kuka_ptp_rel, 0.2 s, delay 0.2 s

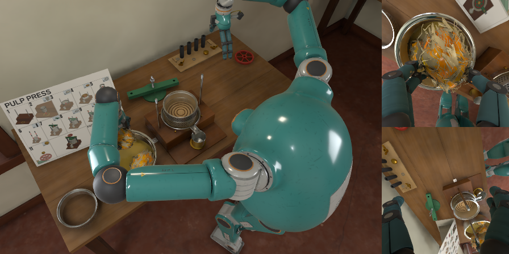R joints 105 76 -60 105 109 -105 -89, 442 -238 345, 0 1 -100, -84 54 0, 126, tips 0 -88 137, 12 87 139, -12 87 139. L joints 96 74 -76 97 -82 85 -29, 509 282 193, 0 0 -100, 28 -96 0, 66, tips 0 43 145, 12 -44 147, -12 -36 146. Torso joints 453. Base. Camera -33 570 1104, 34 -45 -83, -78 -62 2

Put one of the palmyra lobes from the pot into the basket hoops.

L: GRIP(51.9)
